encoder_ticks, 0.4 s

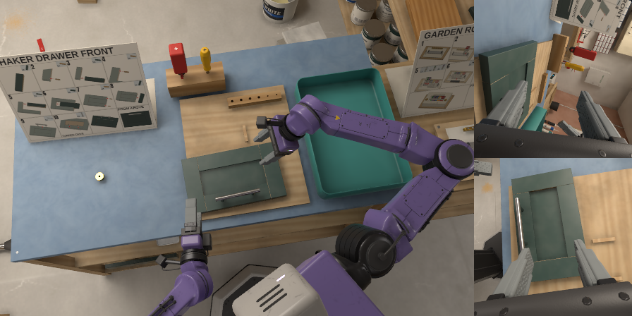R joints 115 93 66 128 83 77 -53, 424 -275 1033, 23 45 -86, 90 -44 1, 60. L joints 33 42 104 137 -37 65 141, 417 -25 1000, 79 -55 -27, 26 -11 96, 72. Torso joints 795. Base. Camera 163 23 2066, 26 -21 -94, -63 -78 0
3357,3104,2799,3502,2994,2923,1439,60,2427,2531,3236,3611,1622,2792,3652,72,795,0,0,2048

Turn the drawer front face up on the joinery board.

done
